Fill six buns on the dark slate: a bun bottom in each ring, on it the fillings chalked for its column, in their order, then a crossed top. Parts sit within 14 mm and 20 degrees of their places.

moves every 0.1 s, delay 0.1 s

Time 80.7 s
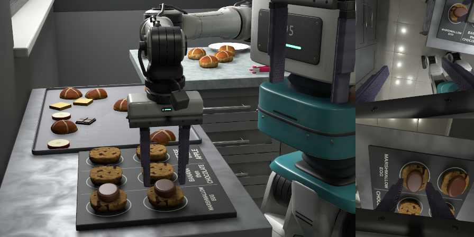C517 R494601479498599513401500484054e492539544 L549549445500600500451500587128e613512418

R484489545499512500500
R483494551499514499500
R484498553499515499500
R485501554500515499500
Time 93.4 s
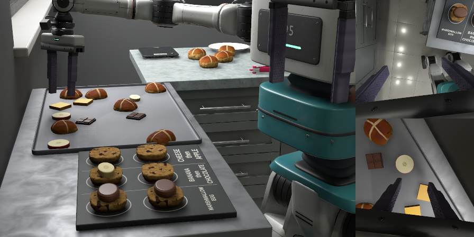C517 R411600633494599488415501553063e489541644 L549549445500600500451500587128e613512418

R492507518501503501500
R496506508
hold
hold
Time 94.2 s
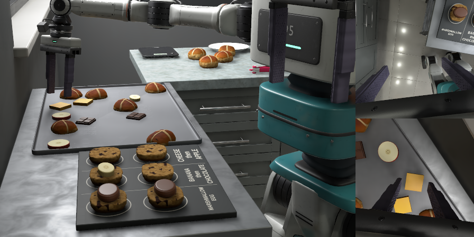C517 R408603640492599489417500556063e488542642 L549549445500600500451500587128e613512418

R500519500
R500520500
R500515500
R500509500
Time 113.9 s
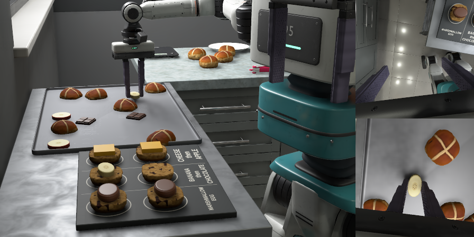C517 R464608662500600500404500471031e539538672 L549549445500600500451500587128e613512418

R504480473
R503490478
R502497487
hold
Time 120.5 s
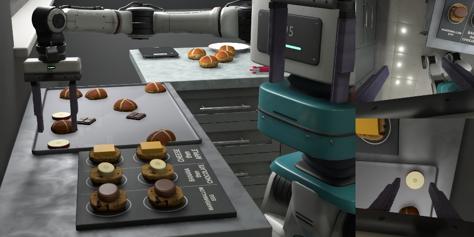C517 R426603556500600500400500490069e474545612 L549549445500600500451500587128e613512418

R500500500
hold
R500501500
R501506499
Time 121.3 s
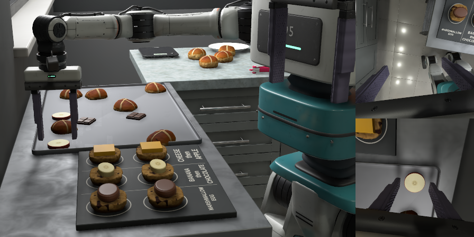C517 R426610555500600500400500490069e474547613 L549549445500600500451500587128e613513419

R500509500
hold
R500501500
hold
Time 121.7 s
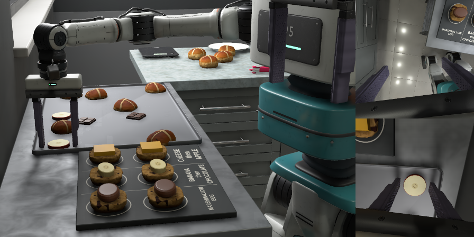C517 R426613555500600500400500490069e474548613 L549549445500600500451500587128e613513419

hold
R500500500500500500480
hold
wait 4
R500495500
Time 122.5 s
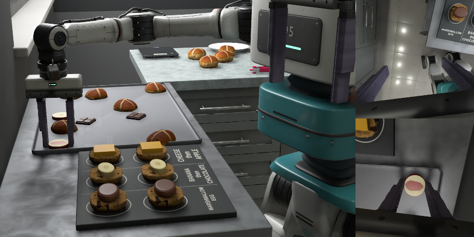C517 R426613555500600500400500490050e474548613 L549549445500600500451500587128e613513419

R501487499
R506478494500501500500
R516472487500503500500
R521474483500504500500
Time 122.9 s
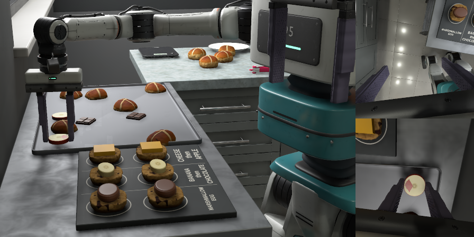C517 R428606554500600500400500491050e474545612 L549549445500600500451500587128e613513419

R519482484500503500500
R513492489500502499500
R506498495
hold
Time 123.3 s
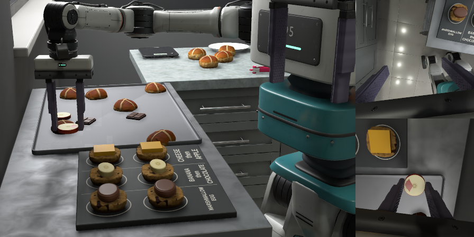C517 R434600548500600500400500495050e474544611 L549549445500600500451500587128e613513419

hold
R508497493500501500500
R518495485500503500500
R528494477500505500500e499496494
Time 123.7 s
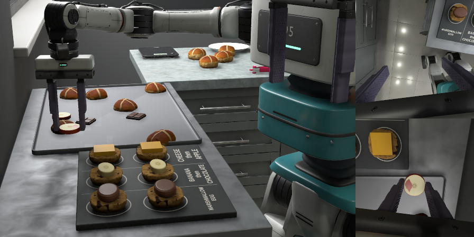C517 R436599547500600500400500496050e473544611 L549549445500600500451500587128e613513419

R534496472500506500500e498496489
R536499470500506500500e498499486
R535503471500506499500
R527509478500504499500
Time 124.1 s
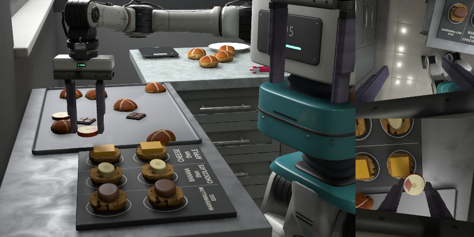C517 R450598535499600500400499504050e473543606 L549549445500600500451500587128e613513418

R518514486500502499500
R508514494
R502509498499501500500
R500505500
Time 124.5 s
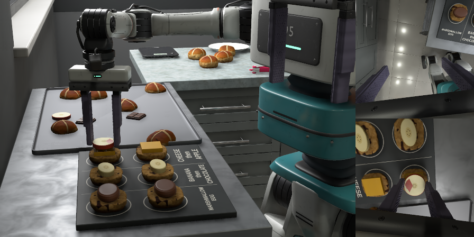C517 R458602529500600500400500508050e472545601 L549549445500600500451500587128e613512419

hold
hold
hold
R500500500500500500515
hold
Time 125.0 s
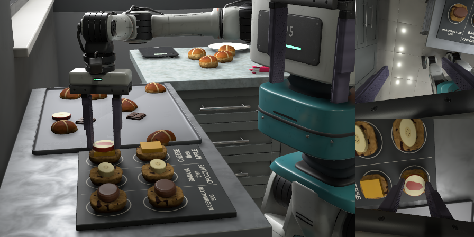C517 R458604529500600500400500509050e472546602 L549549445500600500451500587128e613512419

hold
hold
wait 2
R499495501
R499488503
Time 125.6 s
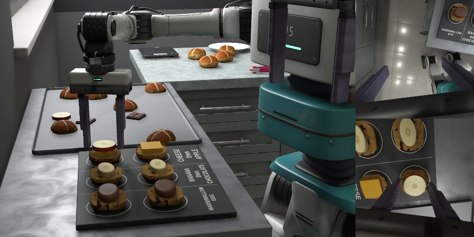C517 R458604529500600500400500509065e472546602 L549549445500600500451500587128e613513419

R496484513
R491486528500502500500
R487490541500503500500
R485494549500503500500
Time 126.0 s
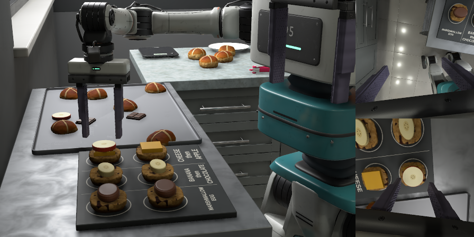C517 R456598535500600500401500511065e473544607 L549549445500600500451500587128e613513418

R484499551501503500500e511498540
R483501551501504500500e513497538
R483502551500504500500e515499536
R484503552500503499500e517499536
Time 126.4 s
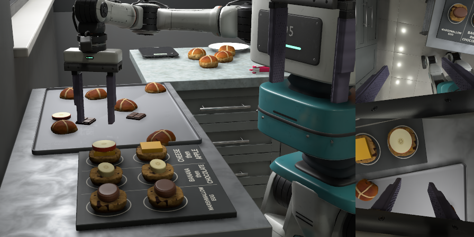C517 R449597556500600500401500516065e478543625 L549549445500600500451500587128e613512418

R484504552501503500500
R483503551501504500500
R483503551500504500500
R484505551500503500500
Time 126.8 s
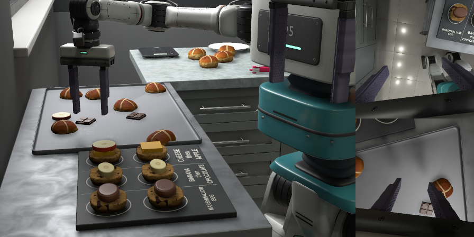C517 R441598581500600500402500521065e487543642 L549549445500600500451500587128e613512418

R485507548501503500500
R486507543501503500500
R489508533
R494508520500502501500
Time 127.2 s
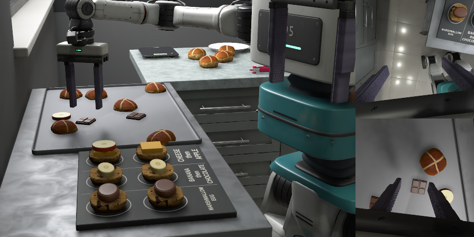C517 R436601599501600500403501525065e492543648 L549549445500600500451500587128e613512418

R497506508
hold
R500501500
hold
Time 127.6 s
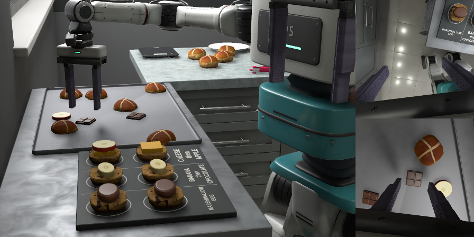C517 R434603605500600499404500527065e494544650 L549549445500600500451500587128e613512418

hold
R500506498500499500495
R501513497500498500500
R501518497
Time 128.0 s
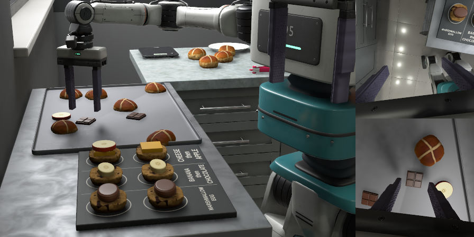C517 R434606604500600500403500525059e494544650 L549549445500600500451500587128e613512418

R500520499
R500516500
R500509500
R500504500
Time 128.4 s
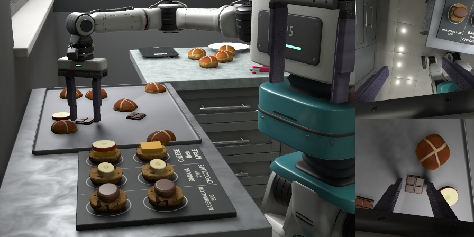C517 R434613604500600500403500525060e494546650 L549549445500600500451500587128e613512418

hold
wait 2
R500499500500500500482
hold
R500500500
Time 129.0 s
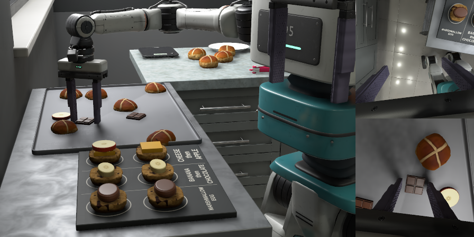C517 R434613604500600500403500525060e494546650 L549549445500600500451500587128e613512418

hold
hold
hold
R500496500
R500488499
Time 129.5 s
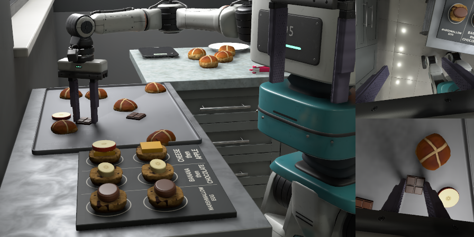C517 R434613604500600500403500525043e494546650 L549549445500600500451500587128e613512418

R502479491500499500500
R506474478500497500500
R508477473501496500500
R507485476501497500500e490495490
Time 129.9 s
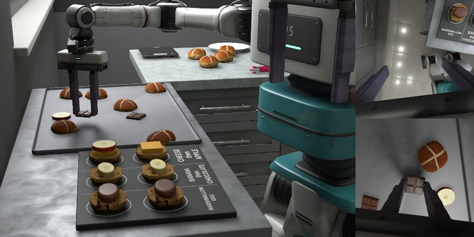C517 R435605600500600499403500523043e493545648 L549549445500600500451500587128e613512418

R505493484
R503498492499499499500
hold
hold
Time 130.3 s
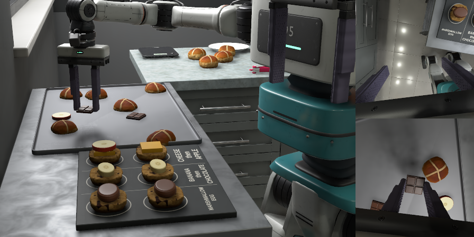C517 R438601592500600500402500520043e490543645 L549549445500600500451500587128e613512418

R503497488500499500500
R507495475500497500500
R510495460500495500500
R513495451500494500500
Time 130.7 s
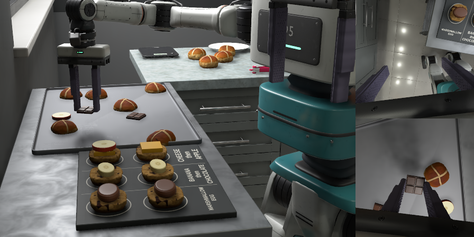C517 R439600587500600500402500518043e488543643 L549549445500600500451500587128e613512419

R515496447500494500500
R515497447500494500500e482498468
R515497447500494500500e482496463
R515497446500494500500e484497462
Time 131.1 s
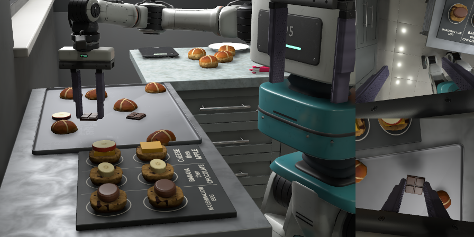C517 R445598565500600500400500509043e480544630 L549549445500600500451500587128e613512418

R515497447500494500500
R515497447499494500500
R515497447499493500500
R515497447499493500500
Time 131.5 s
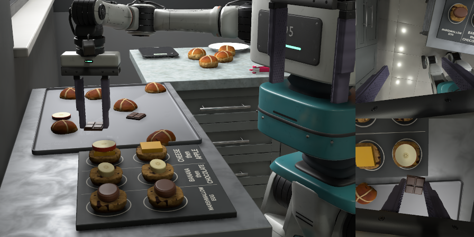C517 R451597542500600500400500500043e474543612 L549549445500600500451500587128e613512419

R515498446499494500500
R515499446500494500500
R515502447500494500500e503496451
R514505449499494501500e506497455
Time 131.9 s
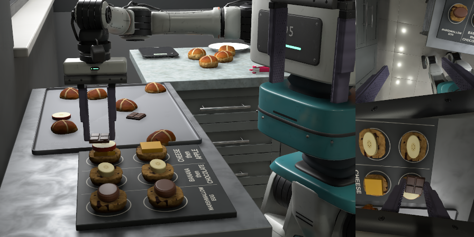C517 R459596515501600501401501489043e473542585 L549549445500600500451500587128e613512418

R511511461499495501500e506502466
R507517475e505505478
R502515488499499500500e502505491
R500510497e500506499 Le499501500
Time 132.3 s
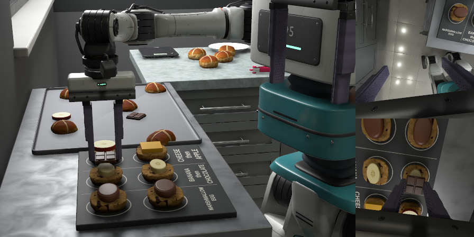C517 R463602500500600501401500483043e475543574 L549549445500600500451500587128e613513419

hold
hold
R500501500
hold
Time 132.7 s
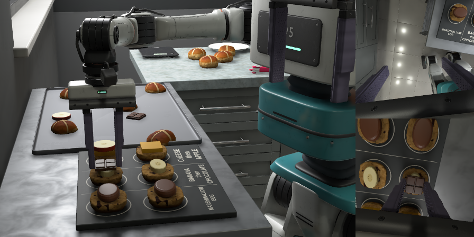C517 R463603500500600500401500483043e475544574 L549549445500600500451500587128e612513418

hold
hold
R501500500500500500517
hold
R500500500
